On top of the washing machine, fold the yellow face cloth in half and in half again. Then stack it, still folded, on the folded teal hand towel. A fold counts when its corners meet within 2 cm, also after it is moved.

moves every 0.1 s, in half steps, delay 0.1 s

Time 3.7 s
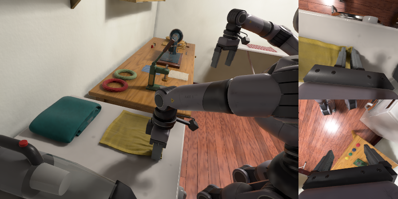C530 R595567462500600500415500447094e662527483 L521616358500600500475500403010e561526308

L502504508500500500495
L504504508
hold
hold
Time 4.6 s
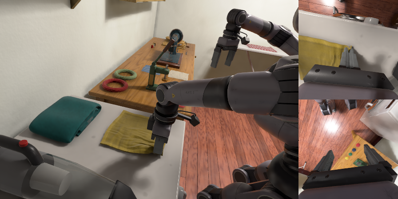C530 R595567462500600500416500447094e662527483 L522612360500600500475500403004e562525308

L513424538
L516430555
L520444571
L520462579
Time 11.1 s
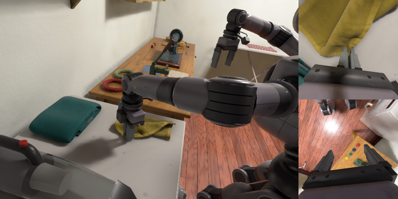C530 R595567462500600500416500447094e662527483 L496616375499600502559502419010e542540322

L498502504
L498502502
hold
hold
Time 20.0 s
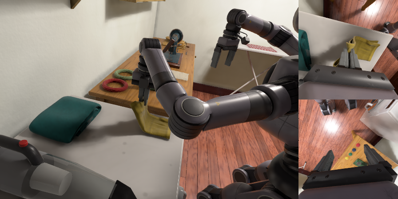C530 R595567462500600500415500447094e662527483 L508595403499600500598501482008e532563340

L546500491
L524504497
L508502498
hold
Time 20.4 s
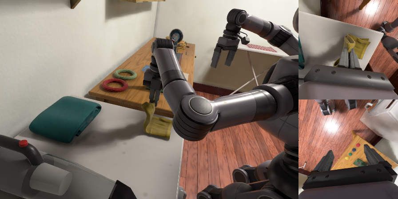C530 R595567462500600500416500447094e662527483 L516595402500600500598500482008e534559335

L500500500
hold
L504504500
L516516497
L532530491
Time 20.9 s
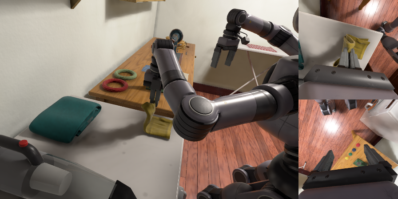C530 R595567462500600500416500447094e662527483 L517595402500600500598500482008e534559334

L540540487
L538544489
L530546491
L522544495500500500532
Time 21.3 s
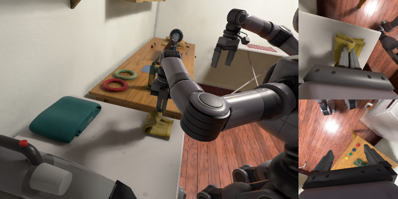C530 R595567462500600500415500447094e662527483 L525604399500600500598500481008e536554329

L516540495
L512536496
L504520498
L500506500
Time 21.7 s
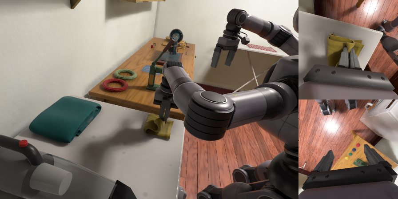C530 R595567462500600500415500447094e662527483 L528611398500600500598500481008e537552327

hold
L500500500
hold
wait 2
L500480500500500500503
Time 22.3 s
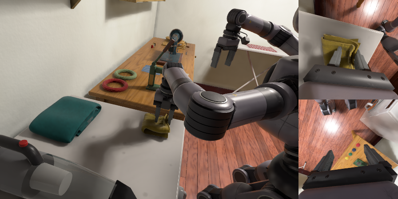C530 R595567462500600500416500447094e662527483 L528612398500600500598500481040e537551327

L500456500500500500507
L500434500
L502426500500500500510
L502434500
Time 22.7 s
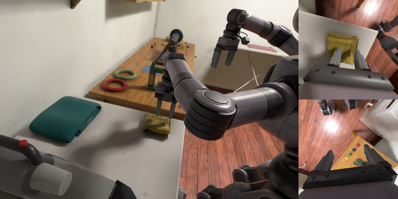C530 R595567462500600500415500447094e662527483 L528602398500600500598500481047e537551327

L500452500
L500474500
hold
hold
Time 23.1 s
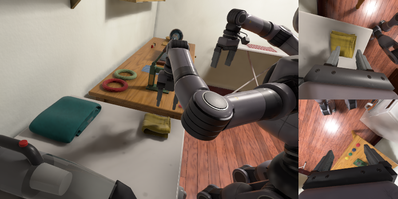C530 R595567462500600500416500447094e662527483 L528593398500600500598500481050e537552328

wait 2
L500500500500504500500
L500500498500510500500
L500498496500518500500
L500498494500526502500
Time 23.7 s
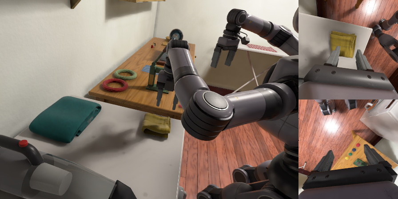C530 R595567462500600500416500447094e662527483 L528593398500600500597500477050e537552328

L500496492498534502500e500498496
L500496490498540502500e500502496
L500496490498546500500e502502494
Re500500502 L502498488498550500500e504500492
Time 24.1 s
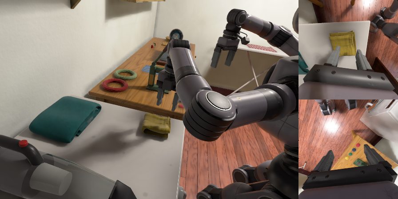C530 R595567462500600500415500447094e662527483 L528593397498600499590501456050e537551327

L502498488498554502500e504498490
L502498488498558502500e504500488
L504500486498558500500e504506488
Re500502500 L504500488498558498500e506508490
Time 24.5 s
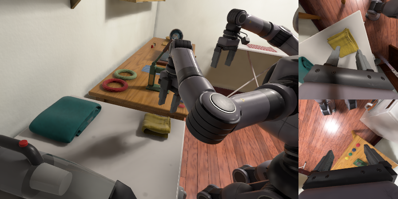C530 R595567462500600500416500447094e662527483 L529592394497600498563500422050e539551325

L504502488498558498500e504506490
Re500500502 L506502490500558498500e506508490
L506504492500556498500e504510490
L506502494500550498500e502510492
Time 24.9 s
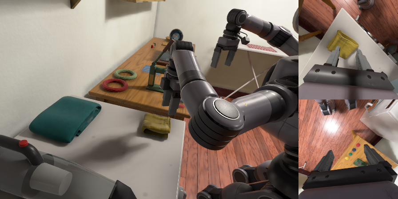C530 R595567462500600500416500447094e662528483 L530592392498600499525499403050e540553322

Re502492498 L508504494500546498500
Re502488498 L506504496502540498500e504510494
L506504498502534498500
L504502500500526498500
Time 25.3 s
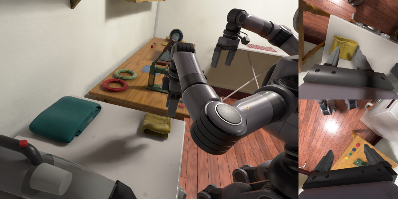C530 R595567462500600500416500447094e663526483 L531593391499600500493500400050e541554321

L504502498500518498500
L502500500500510500500e500508500
L502500500500504500500
L500500500
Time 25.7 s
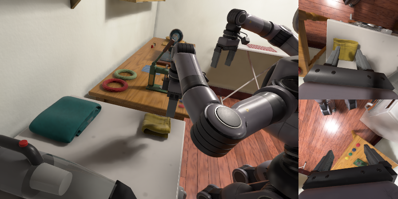C530 R595567462500600500415500447094e663527483 L532594390500600500482500402050e541556321

hold
hold
L496524500500500500490
L492550500
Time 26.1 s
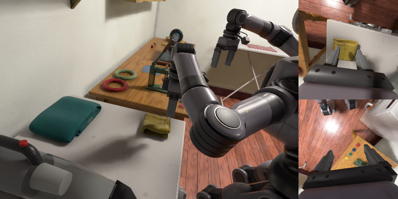C530 R595567462500600500415500447094e663527483 L532594390500600500482500402050e541556321

L490566500
L490568500
L494560500
L496548502
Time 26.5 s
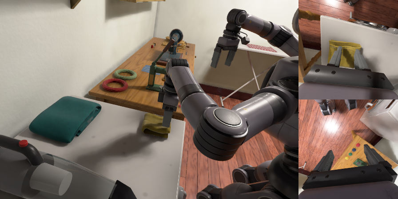C530 R595567462500600500416500447094e663527483 L530607390500600500481500402040e542556319

L500536504
L502524508
L505512524
L509506542
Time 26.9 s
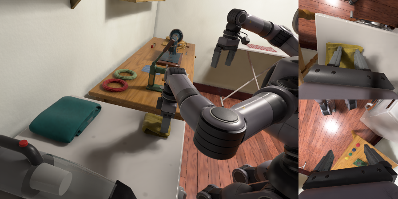C530 R595567462500600500416500447094e663527483 L530614391500600500481500402040e542556320

L512506556
L514504560e466490557
L514504556500500500500e470488555
Re500496500 L512506548e477488547
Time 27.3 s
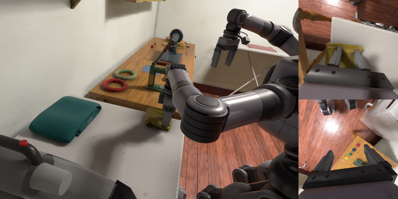C530 R595566462500600500416500446094e663527483 L533614403500600500481500402040e536555329

L507504530
hold
hold
hold
L502480504492500502506
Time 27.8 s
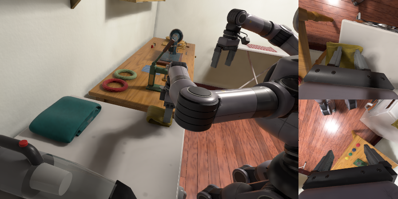C530 R595567462500600500415500447094e663526483 L534614408500600500481500402040e533553336

L502458508484500503515
L502452516476500505500
L501460522470502505525
L501474526466502507500
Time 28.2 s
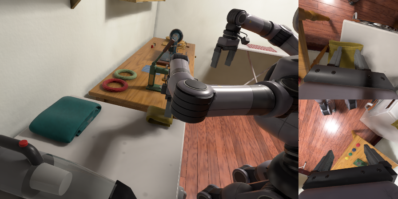C530 R595567462500600500415500447094e663526483 L534607409498599490481489402051e530551343

L503486528464502509511
L503494530462502509500
L501498530462502507510e503472602
L501502528462502507500e513460602
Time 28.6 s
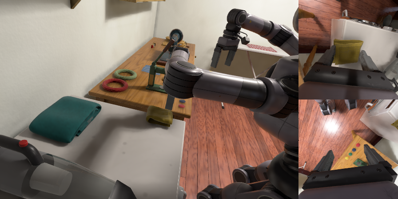C530 R595567462500600500415500447094e663526483 L535604415492593464481464409076e528547363

L501504526464502509506e521462599
L499518524464502509500e527478599
L499530520466502509500e529496593
L500540510470502507500e524516573
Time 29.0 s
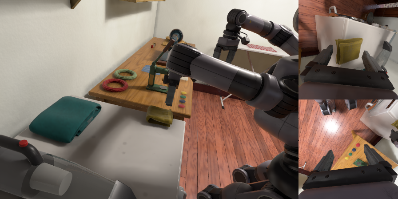C530 R595567462500600500415500447094e663526483 L535606421486579440482439423092e532541385

L500542502478502505500e516526551
L498530498488500504500e509518526
hold
L500500500500500500500
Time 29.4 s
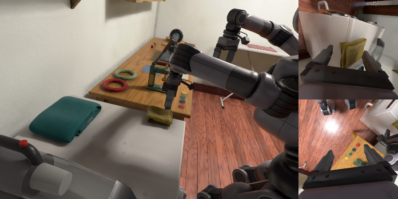C530 R595567462500600500416500446094e663526483 L535613422483567428485426435092e535544397

hold
L500500500
L498506494
L497510484
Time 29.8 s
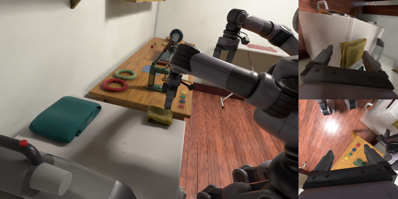C530 R595567462500600500415500447094e663526483 L535614422483567428485426435092e536544397

L493512474
L491512466
L491508464
L493502466
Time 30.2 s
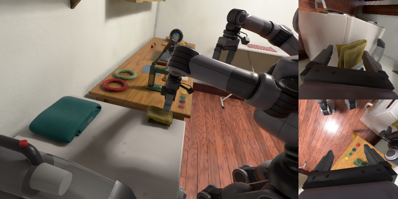C530 R595567462500600500415500447094e663526483 L533616416483567428484426435092e534545393

L495494474
L497488484500500500488
L498486496
L502484504500500500471
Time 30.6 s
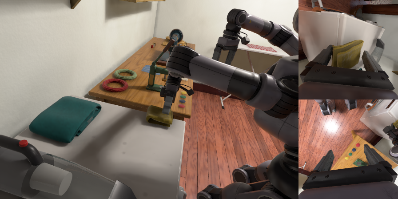C530 R595567462500600500415500447094e663526483 L532614411482567428485426435092e532544387

L504484510
L504488512500500500474
L502494512
L502498510500500500484
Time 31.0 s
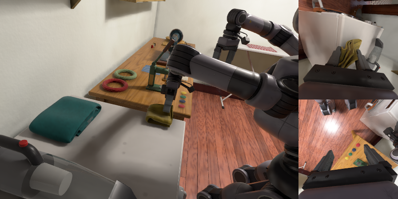C530 R595567462500600500415500447094e663526483 L533612413482567428485426435045e532543388

L502504510
L502508510500500500490
L502512510500500500490
L504512510500500500490
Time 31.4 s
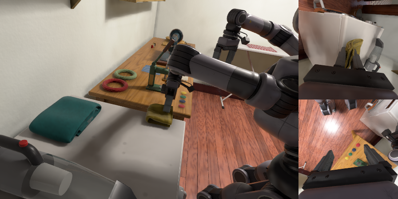C530 R595567462500600500416500447094e663526483 L533613415483567428485426435020e533543390

L502510508500500500490
L502506506500500500493
L500504504500500500493
L500502502500500500494
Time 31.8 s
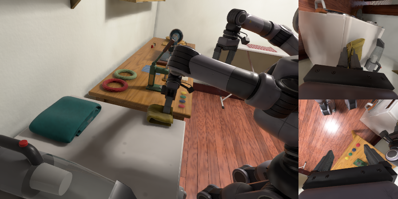C530 R595567462500600500416500447094e663526483 L533614417483567428485426435011e533545392

L500500500500500500494
L500500500500500500495
hold
hold
L500500500
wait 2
L496478494500502500500
L492454490500506502500
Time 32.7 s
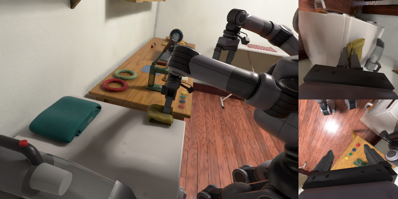C530 R595567462500600500415500447094e663526483 L534615417483567427484425435011e533545393

L488436486500510502500e497460472
L483428483498512502500e501450472
L473432481498514504500e505446474
L463440479496518506500e507450472
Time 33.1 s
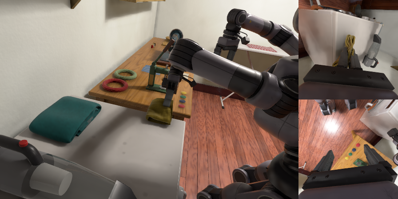C530 R595567462500600500416500446094e663526483 L532604415478567429482425436011e533537387

L447450478494524508500e503462468
L431458478494532508500e499474462
L421466476494534508500e495484454
L419470475494536508500e496488450
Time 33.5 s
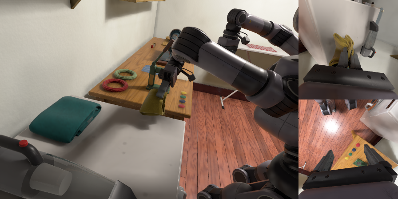C530 R595567462500600500416500447094e663526483 L520591410462563432474422442011e533529380

L417470477494536510500e496490446
L417470477494538510500e498492444
L419472477494538510500e496504436
L419472477494538510500e492522428
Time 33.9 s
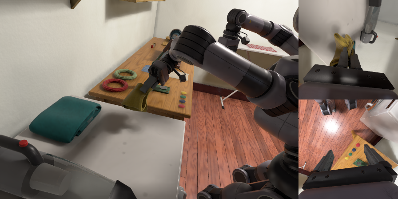C530 R595567462500600500416500447094e663526483 L502585405442558443466419453010e533527369

L419474477494536508500e490540424
L417478475492536508500e492550422
L415482475494536510500e497560420
L413486475494538510500e502568422
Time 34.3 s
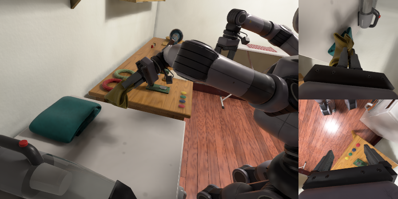C530 R595567462500600500415500447094e663526483 L487580401427553456461416463010e531534353

L409492473494538510500e508572426
L405496471494538510500e514568430
L403500469494536510500e518554439
L401504467494536512500
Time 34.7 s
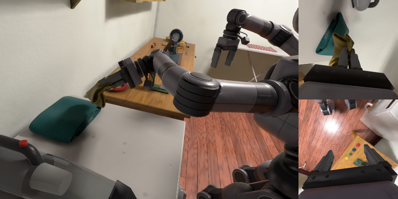C530 R595567462500600500415500447094e663526483 L466577395414545478459411479010e533548337

L401508467494538512500
L403510469494538510500
L403508469494538510500
L405508471494536510500
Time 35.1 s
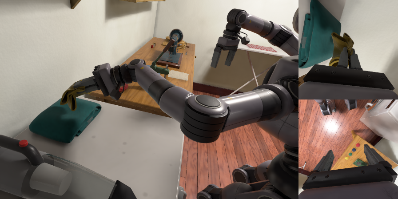C530 R595567462500600500416500447094e663526483 L448578389408539496461408491010e536555328

L407510469494536508500
L413508473496534508500
L429504478496528508500
L448500486498520508500
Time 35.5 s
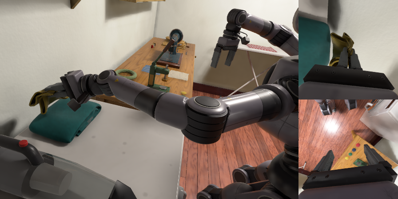C530 R595567462500600500416500447094e663526483 L426581381408534521467406505010e536555329

L472496493
hold
hold
L500500500498502500500
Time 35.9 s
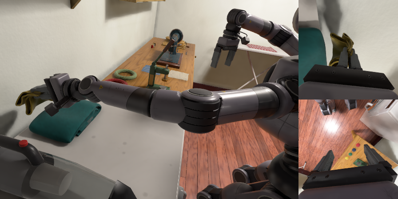C530 R595567462500600500415500447094e663526483 L419581379409531529470405509010e534553334

hold
hold
L500500502498500502500
hold
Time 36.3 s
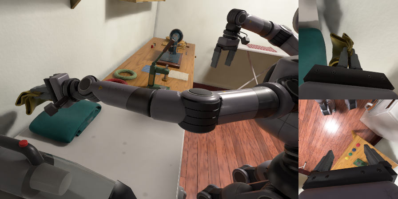C530 R595567462500600500415500447094e663526483 L419581379410531529470405509010e534553334

hold
hold
L509504516498498500500
L521508537498496500500
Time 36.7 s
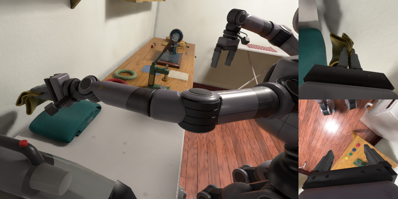C530 R595567462500600500416500447094e663526483 L419581380409531529471405509010e534553334

L528510553498492502500
L532514555500490502500
L533526541
L533538521498498500500
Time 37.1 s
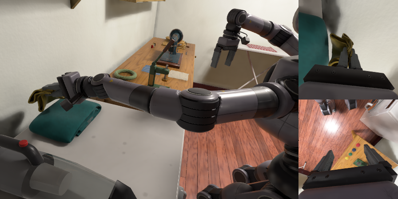C530 R595567462500600500416500447094e663526483 L424583389408531524470405508010e533553335

L538542501496500494500
L544538493496500486500
L544534489495500480500
L540532489493500476500
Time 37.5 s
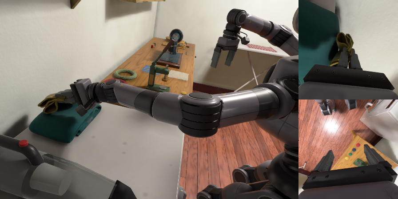C530 R595567462500600500416500447094e663526483 L433591391409535522466406508010e535555331

L532532493491500472500
L524530495491502470500
L520526497493502468500
L518524497493500470500
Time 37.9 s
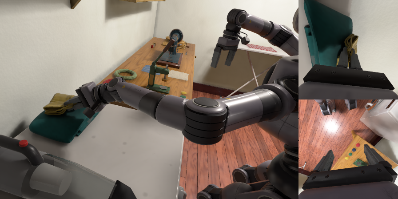C530 R595567462500600500415500447094e663526483 L440597389417553520449415513010e536556328

L512516500495500482500
L504506500498500492500
hold
hold
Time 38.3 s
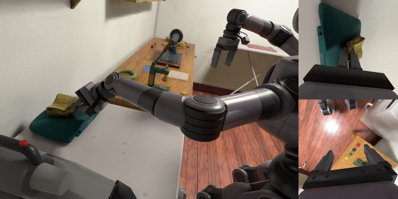C530 R595567462500600500416500447094e663526483 L442601388425564518438423516010e536555330

L500498500500500498535
L500496500
L500492500
L502490500
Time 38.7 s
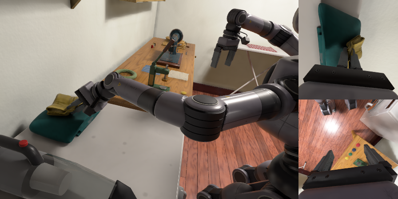C530 R595567462500600500416500447094e663526483 L442600388425564518438423515010e536555330

L504490500
L506494498500500500505
L518492497
L530490493500500500506
